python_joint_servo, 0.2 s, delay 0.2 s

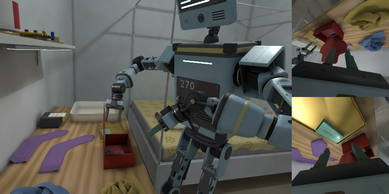R joints 45 87 -70 117 80 -32 -17, 350 -385 111, 35 35 -87, -70 71 0, 70. L joints 64 50 -69 128 61 -54 12, 395 76 238, 33 -63 -71, 89 46 0, 32. Torso joints 514. Base. Camera 796 560 523, -57 -78 -24, -82 57 7
right.servo_j([0.783, 1.527, -1.228, 2.049, 1.397, -0.566, -0.290])
right.gripper.move(0.070)
left.servo_j([1.121, 0.874, -1.204, 2.233, 1.059, -0.937, 0.211])
left.gripper.move(0.032)
torso.move(0.514)
base.move(0.000, 0.000, 0.000)

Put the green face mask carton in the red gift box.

right.servo_j([0.807, 1.448, -1.177, 1.767, 1.882, -0.789, -1.126])
